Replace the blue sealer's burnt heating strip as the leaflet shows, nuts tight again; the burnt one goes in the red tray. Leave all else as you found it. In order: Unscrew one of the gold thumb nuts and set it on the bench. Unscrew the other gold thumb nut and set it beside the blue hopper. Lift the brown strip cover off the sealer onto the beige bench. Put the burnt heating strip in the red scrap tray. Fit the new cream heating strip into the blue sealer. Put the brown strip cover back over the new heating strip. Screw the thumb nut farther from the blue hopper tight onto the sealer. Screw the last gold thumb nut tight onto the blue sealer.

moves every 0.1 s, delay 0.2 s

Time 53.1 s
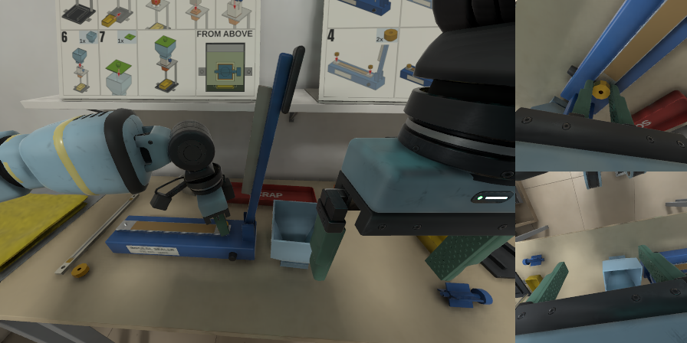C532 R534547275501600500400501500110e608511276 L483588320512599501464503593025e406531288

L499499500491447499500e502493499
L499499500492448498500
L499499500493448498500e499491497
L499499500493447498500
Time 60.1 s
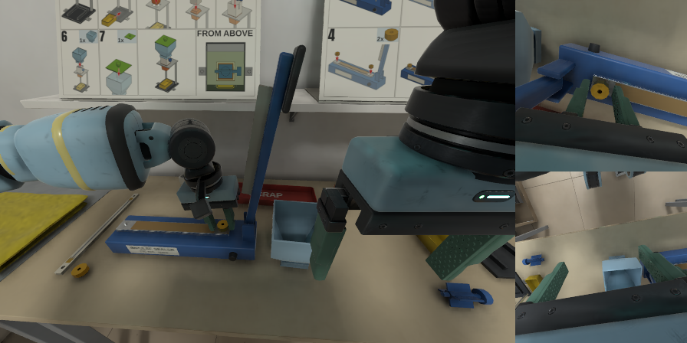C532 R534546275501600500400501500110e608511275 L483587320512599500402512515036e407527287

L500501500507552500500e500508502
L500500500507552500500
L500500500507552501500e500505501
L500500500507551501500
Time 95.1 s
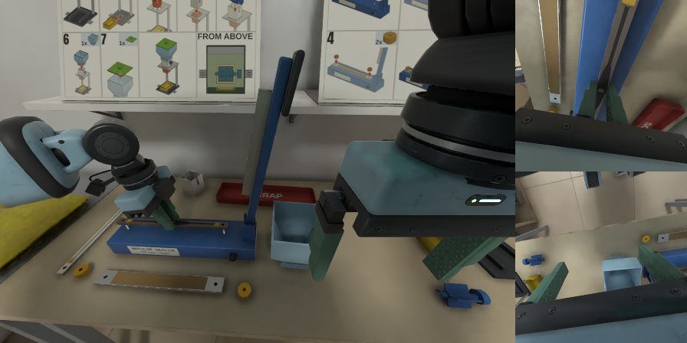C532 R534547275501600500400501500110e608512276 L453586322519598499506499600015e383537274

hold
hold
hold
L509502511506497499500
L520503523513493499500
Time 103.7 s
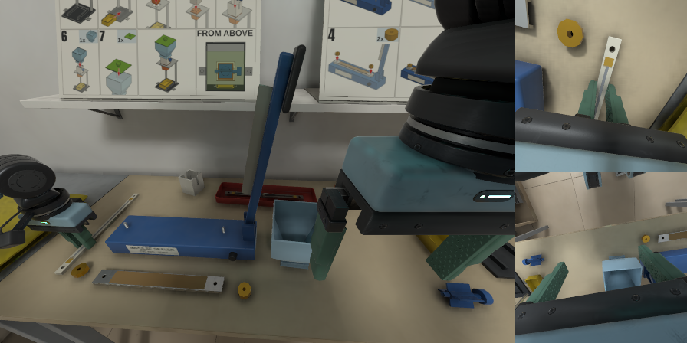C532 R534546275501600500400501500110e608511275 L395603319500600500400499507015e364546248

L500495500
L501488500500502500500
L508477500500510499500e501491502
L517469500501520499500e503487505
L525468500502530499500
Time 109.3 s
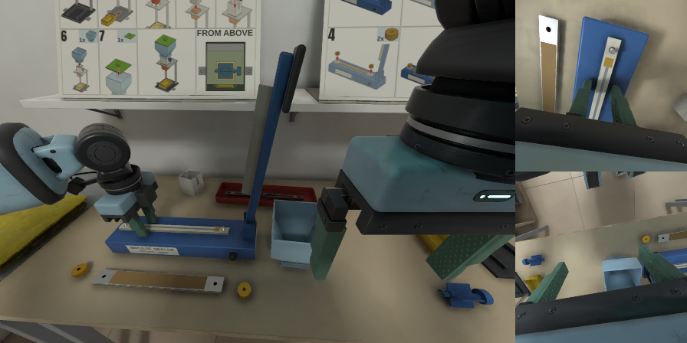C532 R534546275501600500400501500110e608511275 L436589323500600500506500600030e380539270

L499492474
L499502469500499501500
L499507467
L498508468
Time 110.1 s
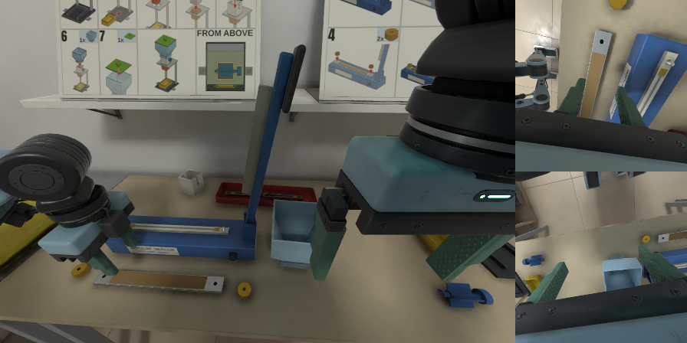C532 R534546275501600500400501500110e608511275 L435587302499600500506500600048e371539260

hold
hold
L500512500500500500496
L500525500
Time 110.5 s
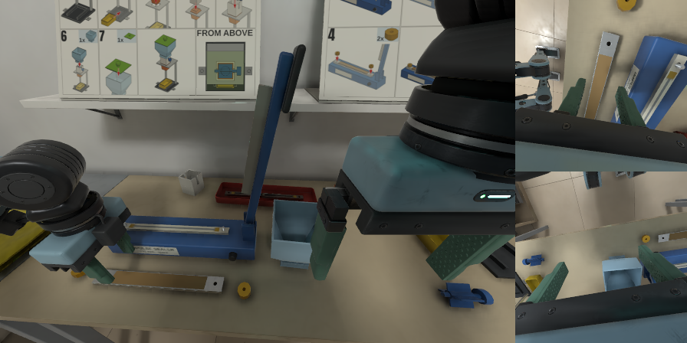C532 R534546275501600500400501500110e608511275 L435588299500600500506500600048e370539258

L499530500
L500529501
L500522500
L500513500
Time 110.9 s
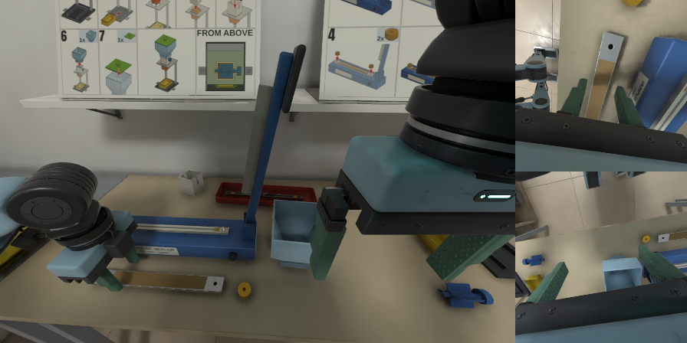C532 R534546275501600500400501500110e608511275 L435599299500600500506500600044e370543258

L500505500
hold
L500501500500500500460
L500501500500500500460
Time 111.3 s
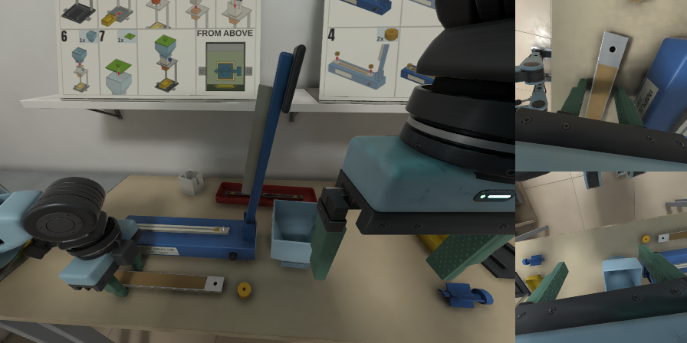C532 R534546275501600500400501500110e608511275 L435603299500600500506500600044e370545258

L500501501500500500461
hold
hold
hold
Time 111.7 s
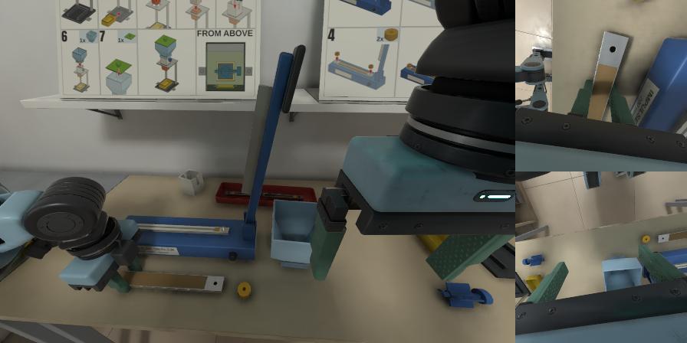C532 R534546275501600500400501500110e608511275 L435603299500600499506501600027e370545258

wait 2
L500496500
L500490501
L500476507e502487502
L500464514501501499500
L501462522
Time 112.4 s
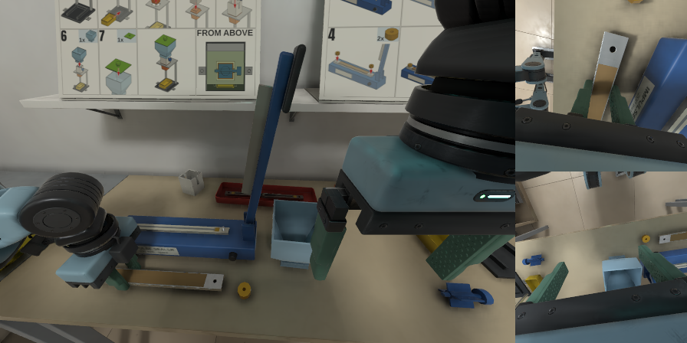C532 R534546275501600500400501500110e608511275 L435600299500600500506500600027e370545258

L502468528
L503476528
L503485522500499501500
L501494512
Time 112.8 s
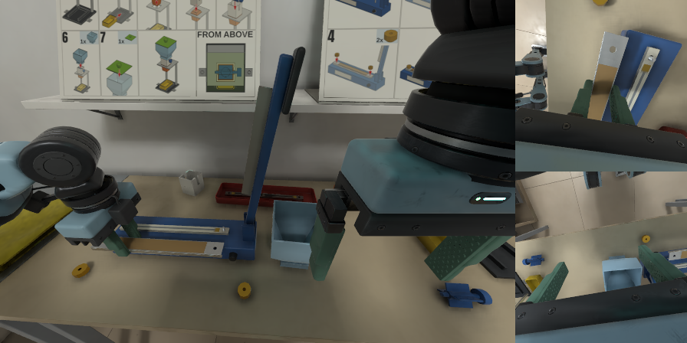C532 R534547275501600500400501500110e608511275 L436586310500600500507500600027e373539263

L500501504
L500503500
L500502500
L500502500
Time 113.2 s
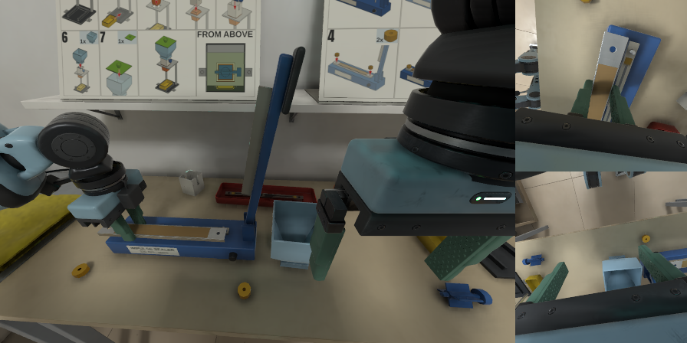C532 R534547275501600500400501500110e608511275 L436583314499600500506500600027e377537267

hold
hold
hold
L500500509
L500500518
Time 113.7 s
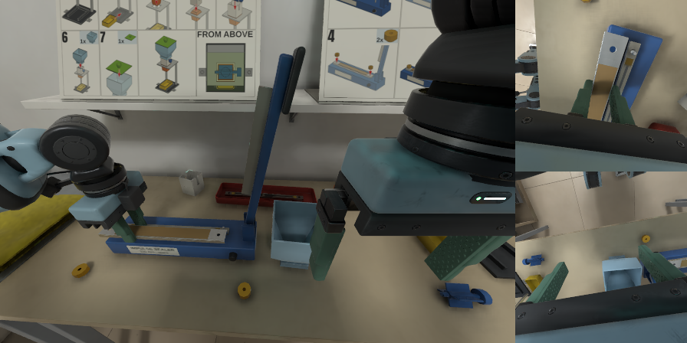C532 R534547275501600500400501500110e608511275 L436584314499600500506500600027e377538267

L501500520
L501500516e507495507
L501502508e503498503
L500504503e501501501
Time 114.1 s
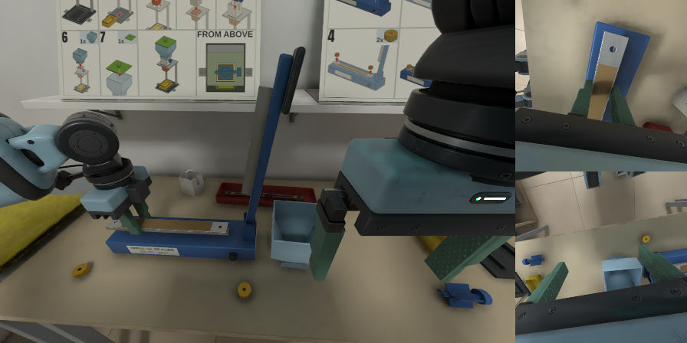C532 R534547275501600500400501500110e608511275 L436584320499600500506500600027e379538270

L499505500
L500503500
L500503499
L500502500
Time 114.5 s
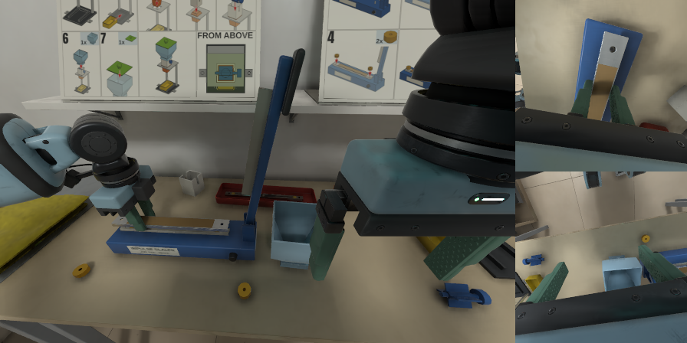C532 R534547275501600500400501500110e608512276 L436586323499600500506500600027e380538271

hold
hold
hold
L501500501
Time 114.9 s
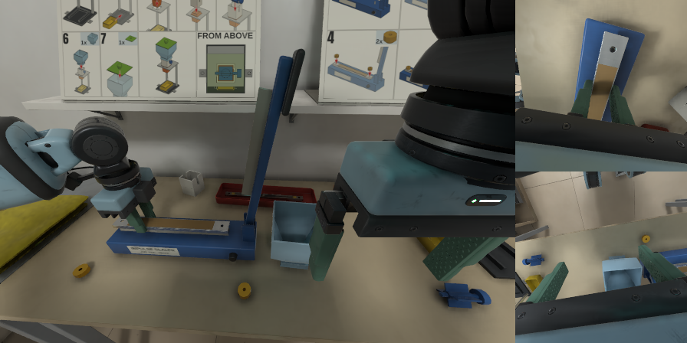C532 R534547275501600500400501500110e608512276 L436587323499600500506500600027e380538271

L501501501
hold
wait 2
L500504500
L500509500
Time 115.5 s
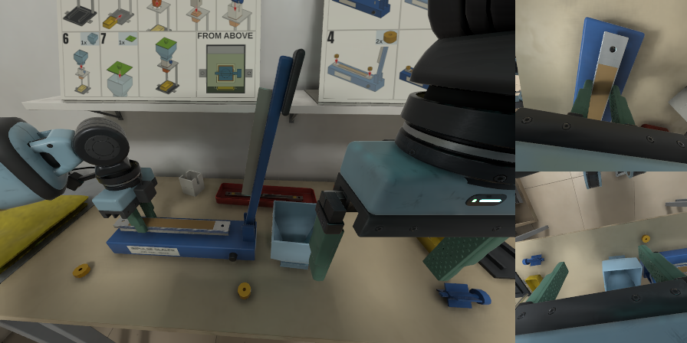C532 R534547275501600500400501500110e608512276 L437588323499600500506500600027e380538271

L500507500
hold
hold
L500503500
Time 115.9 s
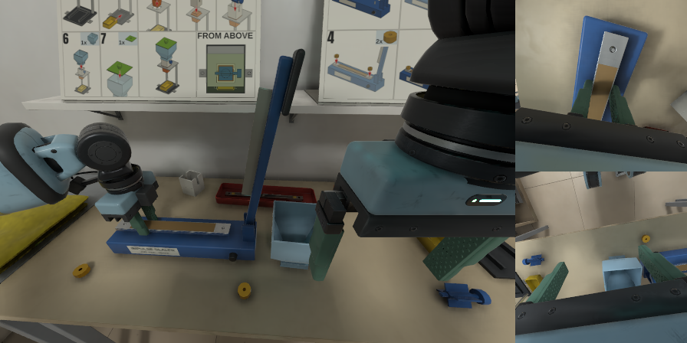C532 R534547275501600500400501500110e608512276 L437590323500600500506500600027e380540271

L500505500
L500504500
hold
hold
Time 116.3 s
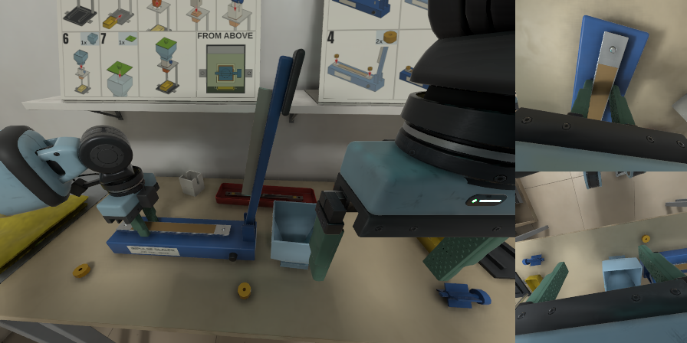C532 R534547275501600500400501500110e608512276 L437592323499600500506500600027e380540271

hold
L500500500500500500513
hold
hold
hold
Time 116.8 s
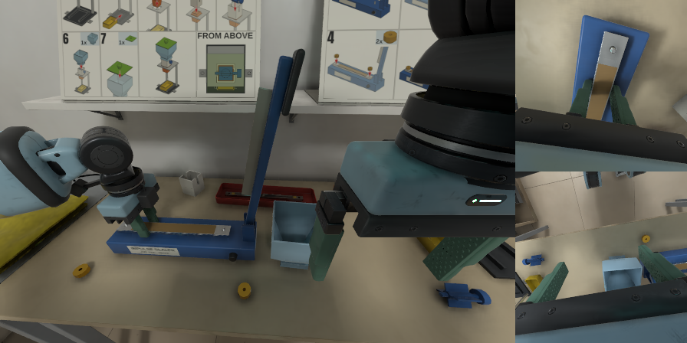C532 R534547275501600500400501500110e608512276 L437592323499600500506500600037e380540271

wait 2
L500493500
L499486499500499499500
L495482496500493499500
L490482493500486500500
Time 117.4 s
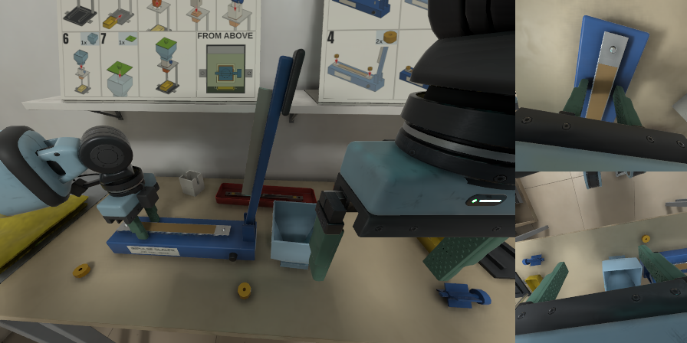C532 R534547275501600500400501500110e608512276 L437591323499600500506500600040e380540271

L484488489500479500500
L480498486500473499500
Re500500499 L478502485501470499500e482500477
L477503484501469499500
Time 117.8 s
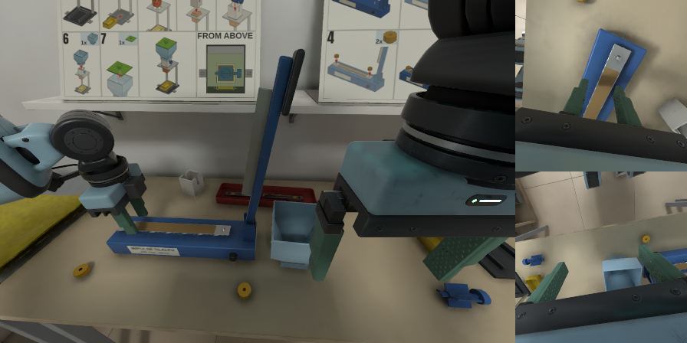C532 R534547275501600500400501500110e608512276 L432584320500600501486499599040e377538267

L477504485500469499500
L477506486499468499500
L477508486499466499500
L478509486499466499500
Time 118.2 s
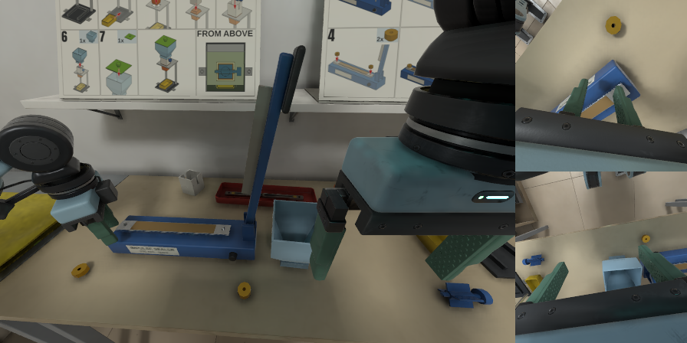C532 R534546275501600500400501500110e608511275 L422584313501600502442499582040e369538257

L478509486498465500500
L478510487498465500500e491503480
L480509489499470500500
L485507491499477500500
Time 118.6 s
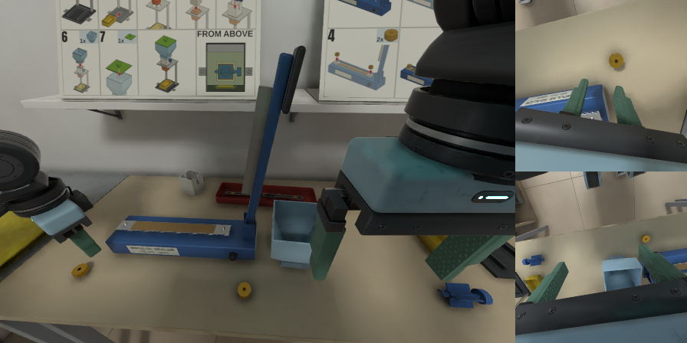C532 R534547275501600500400501500110e608511275 L412588307500600501409500541040e364542247

L492504495499487500500
hold
L500500500500499500500
hold
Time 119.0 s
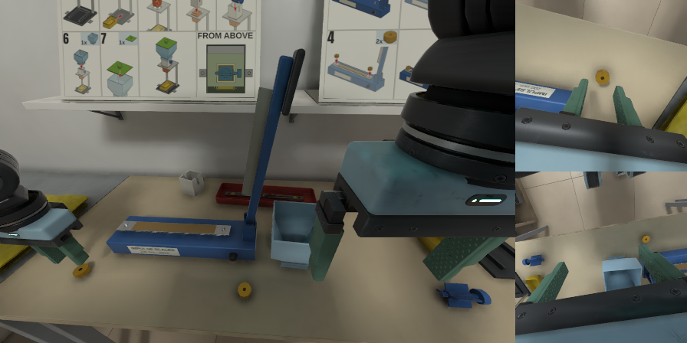C532 R534547275501600500400501500110e608511275 L406592303500600500400500508040e361543241

hold
L500509500500501500497
L500518500
L499522500500502500500
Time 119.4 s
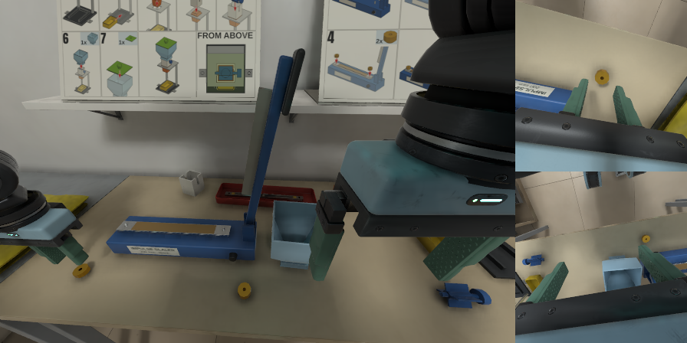C532 R534547275501600500400501500110e608511275 L406592303500600500400500506040e361543241

L499522499
L500519499
L500513500
L500506500
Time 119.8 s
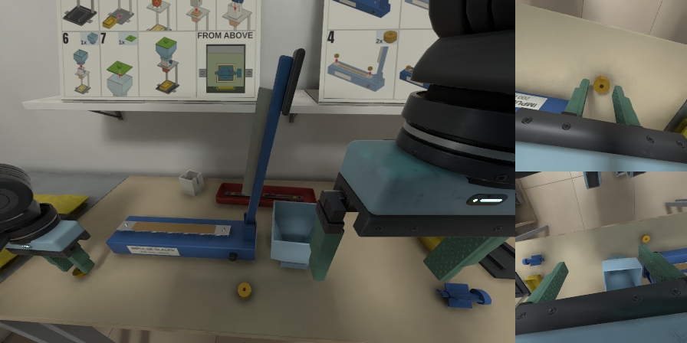C532 R534547275501600500400501500110e608511275 L406600303500600500400500508037e361546240

L500502500
hold
L500500500500500500463
hold
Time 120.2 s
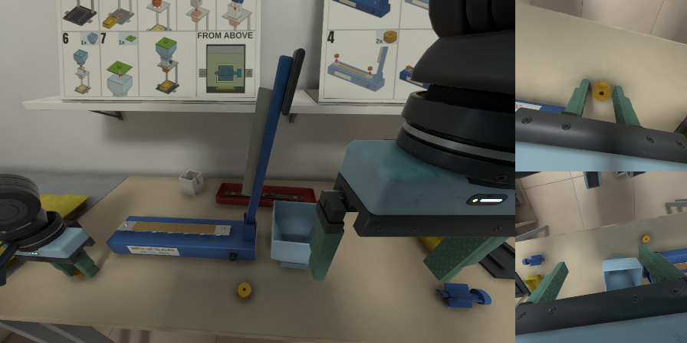C532 R534547275501600500400501500110e608511275 L406604303500600500400500508037e361547240

hold
hold
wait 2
L500493500
L500485501500498500500
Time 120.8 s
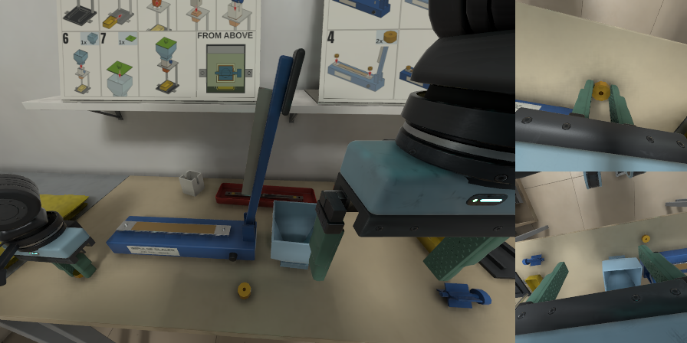C532 R534547275501600500400501500110e608511275 L406604303500600500400500508025e361547240

L501477505500489500500
L503473509500479501500e503490510
L504476513500470501500e505489514
L505483516501464500500e506492515
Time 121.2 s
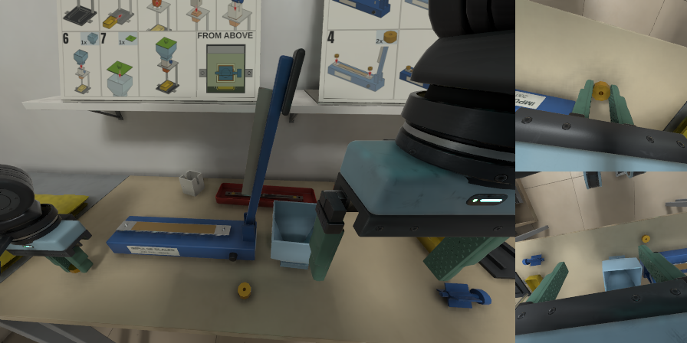C532 R534547275501600500400501500110e608511275 L406598304500600500400500501025e361545241

L505487517501462500500e507493516
L506487517501461500500
L507489517500461500500
L509490518500461499500
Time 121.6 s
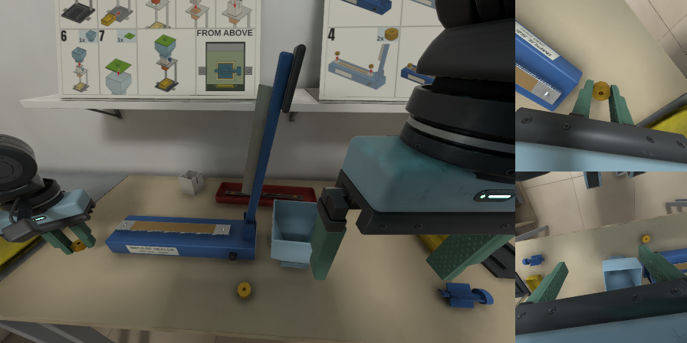C532 R534546275501600500400501500110e608511275 L408589310499600501413499451025e364541247

L511491520501461499500
Re499500500 L512493519501462499500e512491518
L511495517500467498500
L509496514500475498500
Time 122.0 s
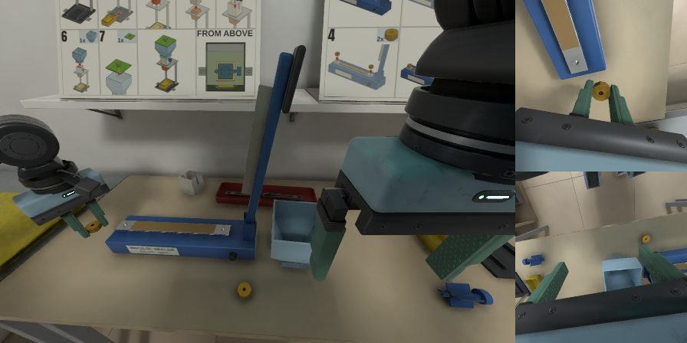C532 R534546275501600500400501500110e608511275 L411585317499600500449500414025e369538255

L505500507500486499500
L502502502
L500502500
L500502500500500500500
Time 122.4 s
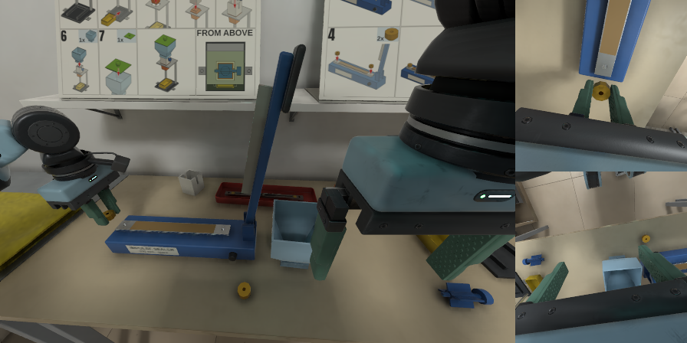C532 R534546275501600500400501500110e608511275 L415583324500600500493500400025e372536261

L500502500
hold
hold
L500500500
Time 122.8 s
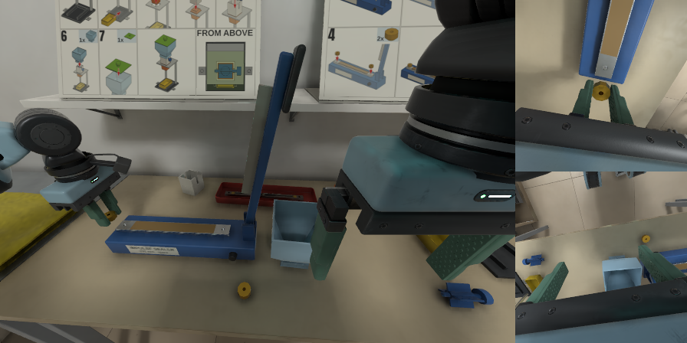C532 R534546275501600500400501500110e608511275 L416584324500600500493500400025e372537261

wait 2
L507501499
L513501499
L516501499
L514502499
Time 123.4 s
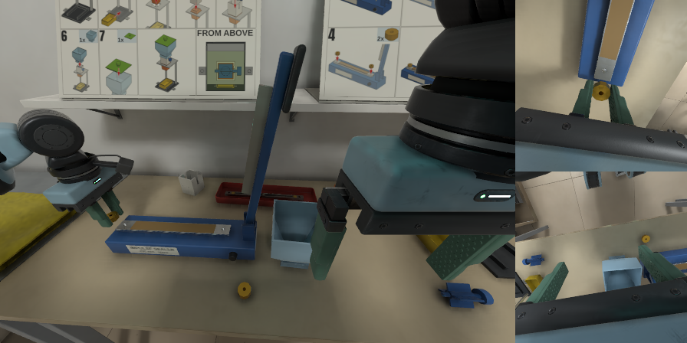C532 R534546275501600500400501500110e608511275 L418584324500600500493500400025e373537261

L508504499
L503505500
L500506500
L500506500
